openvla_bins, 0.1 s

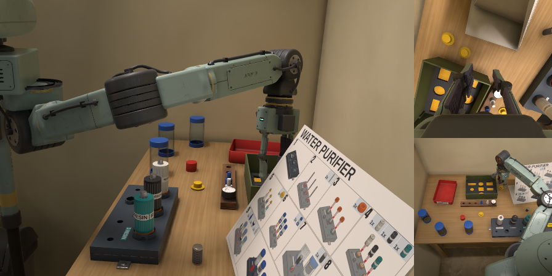R 156 76 900, -6 99 15, -93 0 -37, 41. Base. Camera 459, 4 -96 -29

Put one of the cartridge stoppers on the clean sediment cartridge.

145 133 124 124 142 131 87 128 128 128
